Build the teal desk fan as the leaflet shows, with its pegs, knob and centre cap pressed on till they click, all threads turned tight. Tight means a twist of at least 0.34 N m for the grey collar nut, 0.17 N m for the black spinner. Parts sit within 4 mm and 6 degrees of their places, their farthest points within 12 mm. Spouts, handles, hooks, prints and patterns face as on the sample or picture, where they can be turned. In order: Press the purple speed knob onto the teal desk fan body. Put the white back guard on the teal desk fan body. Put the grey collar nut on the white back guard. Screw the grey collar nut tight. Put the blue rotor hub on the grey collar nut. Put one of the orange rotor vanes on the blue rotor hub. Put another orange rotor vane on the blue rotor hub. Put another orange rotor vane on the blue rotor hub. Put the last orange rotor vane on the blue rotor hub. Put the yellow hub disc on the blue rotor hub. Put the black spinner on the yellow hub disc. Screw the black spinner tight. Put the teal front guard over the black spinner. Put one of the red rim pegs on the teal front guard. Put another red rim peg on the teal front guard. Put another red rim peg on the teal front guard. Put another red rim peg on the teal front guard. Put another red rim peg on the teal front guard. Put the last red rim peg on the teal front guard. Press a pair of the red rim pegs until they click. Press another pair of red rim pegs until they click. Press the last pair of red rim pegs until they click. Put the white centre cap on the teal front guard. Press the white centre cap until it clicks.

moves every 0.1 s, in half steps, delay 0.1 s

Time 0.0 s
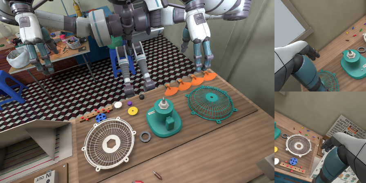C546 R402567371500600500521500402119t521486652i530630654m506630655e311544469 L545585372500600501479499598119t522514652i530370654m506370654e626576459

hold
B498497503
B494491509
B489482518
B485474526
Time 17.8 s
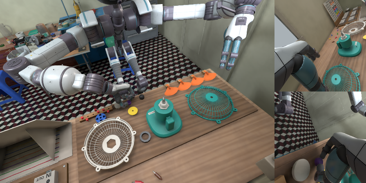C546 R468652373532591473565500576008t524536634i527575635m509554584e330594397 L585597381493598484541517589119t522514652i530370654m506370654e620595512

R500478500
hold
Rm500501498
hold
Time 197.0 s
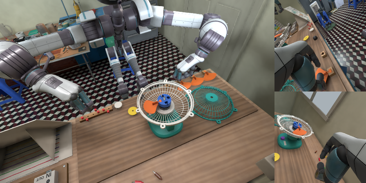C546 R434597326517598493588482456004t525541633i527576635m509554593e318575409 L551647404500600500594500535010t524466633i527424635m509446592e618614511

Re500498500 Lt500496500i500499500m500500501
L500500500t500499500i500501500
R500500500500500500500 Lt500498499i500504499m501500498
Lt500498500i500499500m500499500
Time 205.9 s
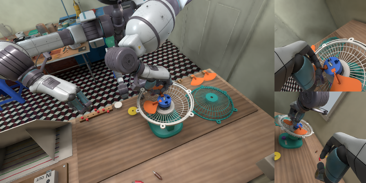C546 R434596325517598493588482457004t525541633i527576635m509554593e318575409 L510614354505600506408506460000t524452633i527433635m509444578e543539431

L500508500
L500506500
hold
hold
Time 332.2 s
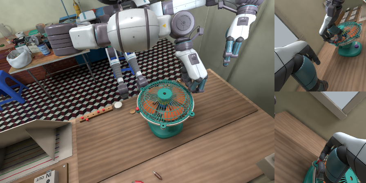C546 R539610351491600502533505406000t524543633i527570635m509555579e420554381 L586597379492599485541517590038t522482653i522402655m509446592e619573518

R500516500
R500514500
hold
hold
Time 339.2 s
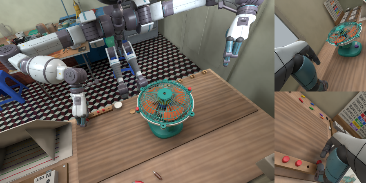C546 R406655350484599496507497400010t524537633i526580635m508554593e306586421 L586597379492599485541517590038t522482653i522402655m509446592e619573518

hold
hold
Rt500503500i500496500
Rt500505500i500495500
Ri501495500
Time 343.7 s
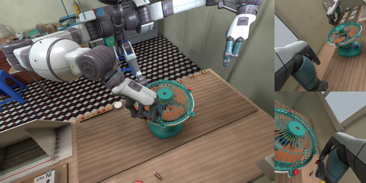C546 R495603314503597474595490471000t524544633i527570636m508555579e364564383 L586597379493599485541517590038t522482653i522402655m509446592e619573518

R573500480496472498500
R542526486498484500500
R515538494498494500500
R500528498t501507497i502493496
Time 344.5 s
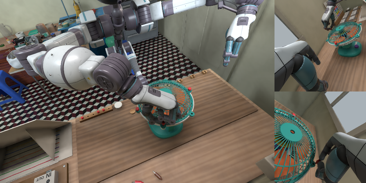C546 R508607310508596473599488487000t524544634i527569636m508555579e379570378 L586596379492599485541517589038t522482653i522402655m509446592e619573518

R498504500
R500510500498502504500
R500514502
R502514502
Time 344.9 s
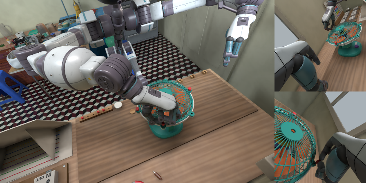C546 R507608310506596472599490487000t524544634i527569636m508555579e379570378 L586597379492599485541517590038t522482653i522402655m509446592e619573518

R500516500500500502500
R500518500
R500518500e502500500
Rt501505498i501495497
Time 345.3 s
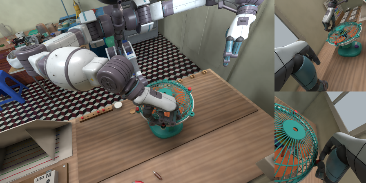C546 R508611310506596472599490487000t524544633i527570636m508555579e379570377 L586596379492599485541517589038t522482653i522402655m509446592e619573518

Rt501506498i501494497
Rt501507497i501493496m500500499
Rt502507497i501492496
Rt501506498i501494497
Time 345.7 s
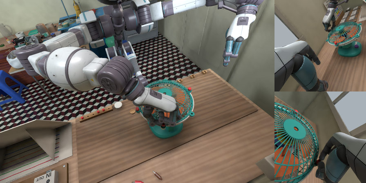C546 R508611310505596472599490487000t524544633i527570636m508555579e379570378 L586596380492599485541517589038t522482653i522402655m509446592e619573518

Rt501502499i501498499m500500501
Rt500499500i500501500m500500501
hold
Rt500498500i500501500
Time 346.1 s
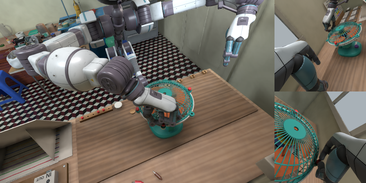C546 R508611310505596472599490487000t524544633i527570635m508555579e379570377 L586597379492599485541517589038t522482653i522402655m509446592e619573518

Ri500502500
Rt500496500i499504500
Rt500494500i499509500m500499504
Ri498509500m500500507
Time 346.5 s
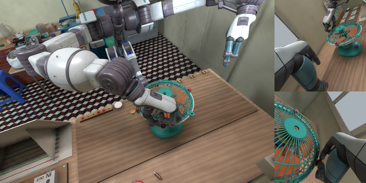C546 R508612310505596472599491487003t524541633i527573635m508555580e379570377 L586597379492599485541517590038t522482653i522402655m509446592e619573518

Rt500498500i499504500m500500507
R500498500m500500508
R500490500m500499506
R500480500i500499500m500499505
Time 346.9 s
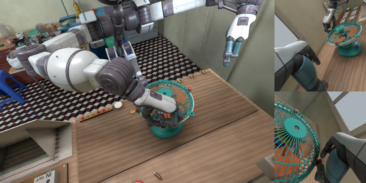C546 R508612310505596472599491487009t524537633i526579635m508555589e379570377 L586597379492599485541517589038t522482653i522402655m509446592e619573518

R500464500t501501500
R500456500
R500454500
R500464500e504480504
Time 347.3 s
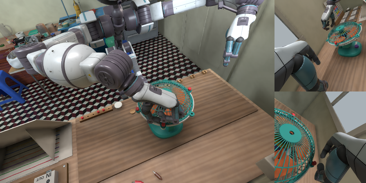C546 R507605310506596472599490487007t524538633i526578635m508554592e380568378 L586597379492599485541517589038t522482653i522402655m509446592e619573518

R500478500
hold
hold
hold
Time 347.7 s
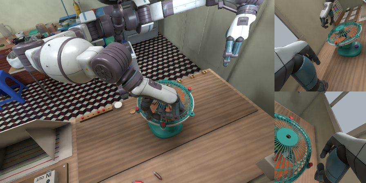C546 R507601310505596472599491487007t524538633i526578635m508554592e380565378 L586597379492599485541517589038t522482653i522402655m509446592e619573518

hold
Rt500499502i500502503
Rt500492509i497512512
Rt500474519i496530519
Rt501461519i496542515
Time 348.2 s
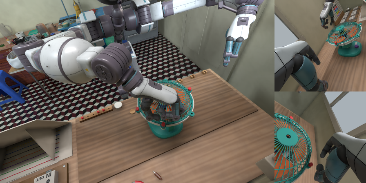C546 R507601310505596472599491487015t524534638i524586644m508554592e380565378 L586597379492599485541517589038t522482653i522402655m509446592e619573518

Rt500461511i499536505
Rt498472501i500518499
Rt497485497i500508498
hold
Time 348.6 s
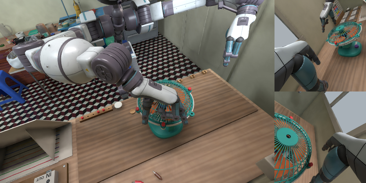C546 R507601310505596472599491487079t524490653i522627654m508554592e380565378 L586597379492599485541517589038t522482653i522402655m509446592e619573518

hold
R484500502500506500500t499506501i500492502
R461500504500516500500t499510502i500489502
R429498508498526500500t500513501
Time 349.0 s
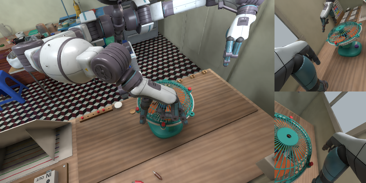C546 R506601311504596472598491484079t522489652i522625654m508554592e380565378 L586597379492599485541517590038t522482653i522402655m509446592e619573518

R406500514498536502500t500512500i500492500e414472531
R395506525496542502500t500511500i500492500e405468538
R397516537498544502500t500510500i500490500e413472539
R408530550498544502500t500510500i500490500
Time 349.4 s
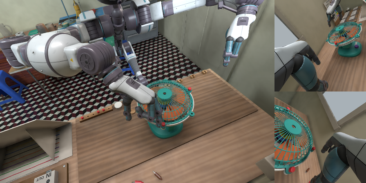C546 R487602314497595470591491460058t522504653i522613655m508554592e364560384 L586596379492599485541517589038t522482653i522402655m509446592e619573518

R417542559500544504500t500511500i500489500
R424548566500542504500t500510500i500489500
R426548570500542504500t500510500i500489500e451502525
R428548572500542504500t500509500i500489500e458518517
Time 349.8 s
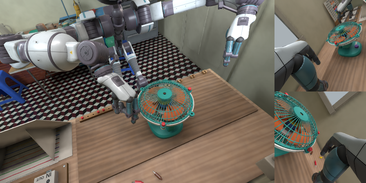C546 R470610326487595471576491435039t522517653i522600655m508554592e349560391 L586597379492599485541517589038t522482653i522402655m509446592e619573518

R428548571500544504500t500509500i501489500e462530512
R428552569500544504500t500509500i501489500
R428552569499544506500t500509500i501489500
R428550569501542506500t500510500i501494500
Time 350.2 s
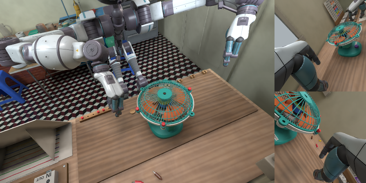C546 R455620340478594476554491416022t522527653i523586655m508554592e340565394 L586597379492599485541517589038t522482653i522402655m509446592e619573518

R426550568501542506500t500500499e485510508
R426550568501544506500t500504499i501493499m500500499e487504507
R426550568501544506500t500501500i500499500m500500501e487510505
R433554563503540506500t500503500e492514501
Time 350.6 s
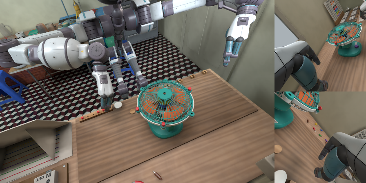C546 R440630355469594483527492404013t522533653i524579655m508554592e335567397 L586596379492599485541517589038t522482653i522402655m509446592e619573518

R442558556503534506500t500499500i500501500e496520498
R464554534502522504500t500504499i500495499m500500499e504504496
R484548514502510504500t499500500i499500500m500501500e507502493
R498528502t500501500i500499500
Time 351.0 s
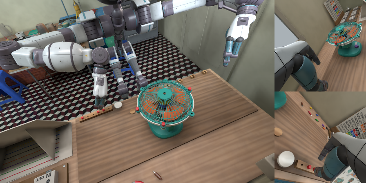C546 R430640364465593490508492401010t522535653i524577654m509554593e333570397 L586597379492599485541517589038t522482653i522402655m509446592e619573518

Rt500500501i500503501
R500502500i500502500
hold
hold
R500512500
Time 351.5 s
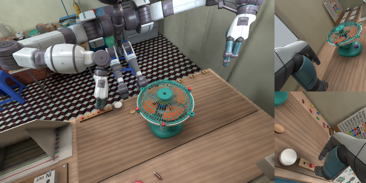C546 R430643364464593491508493401011t521535653i523580655m509555593e334570396 L586597379492599485541517589038t522482653i522402655m509446592e619573518

R500522500500502500500
R498530500
R498528500
R498528500
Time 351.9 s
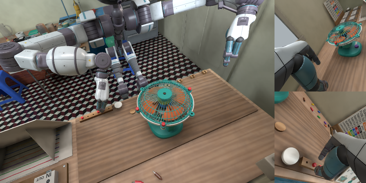C546 R429647364463593491507494400011t521535653i523580655m509555593e335572396 L586597379492599485541517590038t522482653i522402655m509446592e619573518

R500524500
R500516502
hold
R500500500
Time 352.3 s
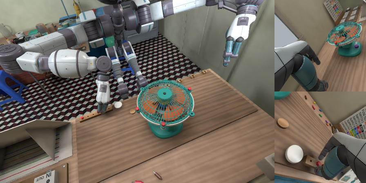C546 R429651364463593491507493400011t521535653i523580655m509555593e335575395 L586597379492599485541517590038t522482653i522402655m509446592e619573518

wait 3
Rt500502500i500499500
Rt500506500i500496500
hold
Rt500505500i500496500
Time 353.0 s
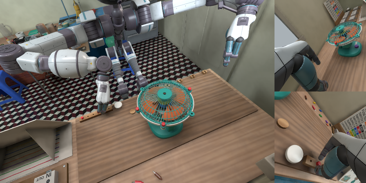C546 R429651364464593491507493400007t521538653i523578655m509555593e335575395 L586597379492599485541517590038t522482653i522402655m509446592e619573518

Rt500499499i500496500
Ri500496500
Rt500498500i500496500
Ri500496500
